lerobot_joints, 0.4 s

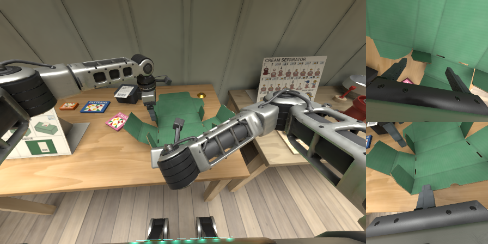R joints 73 10 -102 128 31 -98 111, 331 37 123, 60 16 -79, 15 -99 -9, 0. L joints 85 22 -96 68 89 -81 -36, 546 124 116, 1 0 -100, -99 -13 -1, 99. Torso joints 418. Base. Head -2 48. Camera 118 -3 509, 66 -2 -75, -3 -100 0
{"right_j1.pos": 73.4, "right_j2.pos": 10.0, "right_j3.pos": -102.4, "right_j4.pos": 127.6, "right_j5.pos": 30.7, "right_j6.pos": -97.8, "right_j7.pos": 110.8, "right_grip.pos": 0, "left_j1.pos": 85.4, "left_j2.pos": 22.0, "left_j3.pos": -95.6, "left_j4.pos": 67.6, "left_j5.pos": 88.6, "left_j6.pos": -81.2, "left_j7.pos": -36.4, "left_grip.pos": 90, "t1.pos": 418.1, "forward.pos": 0.0, "left.pos": 0.0, "turn_left.pos": 0.0, "pan.pos": -1.7, "tilt.pos": 48.5}

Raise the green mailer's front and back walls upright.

{"right_j1.pos": 69.2, "right_j2.pos": 11.7, "right_j3.pos": -108.1, "right_j4.pos": 123.1, "right_j5.pos": 23.3, "right_j6.pos": -92.1, "right_j7.pos": 111.0, "right_grip.pos": 0, "left_j1.pos": 85.4, "left_j2.pos": 22.1, "left_j3.pos": -95.6, "left_j4.pos": 67.7, "left_j5.pos": 88.7, "left_j6.pos": -81.3, "left_j7.pos": -36.4, "left_grip.pos": 90, "t1.pos": 418.5, "forward.pos": 0.0, "left.pos": 0.0, "turn_left.pos": 0.0, "pan.pos": -1.8, "tilt.pos": 48.4}
